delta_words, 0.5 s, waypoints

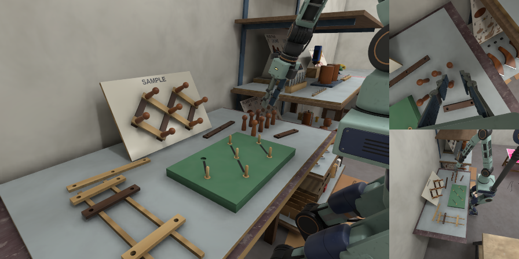R 318 231 936, -17 94 28, 84 -1 55, 37. Base. Camera 1073, 0 36 93, 100 0 0

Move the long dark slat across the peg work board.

R left 37 down 2 away 28 tipaway 3 ccw 34 tipleft 4 B500500500
